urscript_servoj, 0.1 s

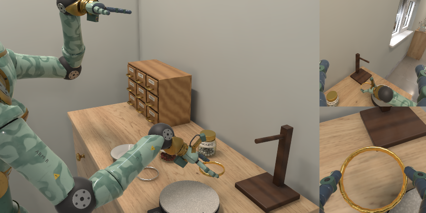R joints 32 23 -21 90 -1 -67 130, 546 -233 67, 75 -24 -61, -30 -95 0, 63, tips 0 -37 97, 0 36 97. L joints 74 23 -23 124 63 -75 117, 385 -3 461, 58 -81 -12, -81 -58 4, 83, tips 0 50 96, 0 -49 97. Torso joints 412. Camera 107 -806 520, 42 83 -36, 89 -45 0
servoj([0.5607, 0.4016, -0.3740, 1.5657, -0.0144, -1.1621, 2.2610]) # right
rq_move(63) # right
set_thumb([0.000, -0.037, 0.097]) # right
set_index([0.000, 0.036, 0.097]) # right
servoj([1.2886, 0.4014, -0.4080, 2.1701, 1.0939, -1.3103, 2.0341]) # left
rq_move(0) # left
set_thumb([0.000, 0.050, 0.096]) # left
set_index([0.000, -0.049, 0.097]) # left
set_torso([0.412])

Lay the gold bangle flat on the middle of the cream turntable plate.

servoj([0.3926, 0.5254, -0.3019, 1.8097, 0.0644, -1.2108, 2.2514]) # right
rq_move(107) # right
set_thumb([0.000, -0.022, 0.096]) # right
set_index([0.000, 0.013, 0.095]) # right
servoj([1.2852, 0.4020, -0.4087, 2.1706, 1.0924, -1.3085, 2.0329]) # left
